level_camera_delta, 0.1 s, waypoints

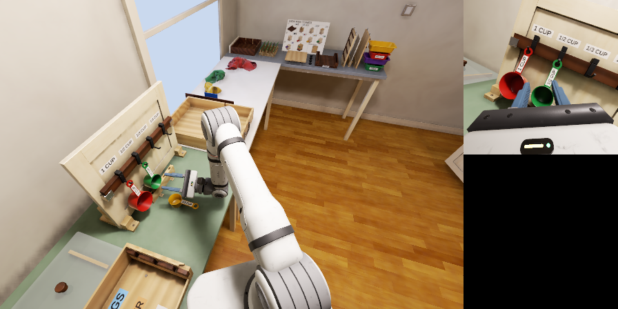R -270 686 505, -98 -17 4, 11 -47 88, 44. Base. Camera 838, 0 72 69, 100 0 0

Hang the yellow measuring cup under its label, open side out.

R515508489536483487500 B500500500
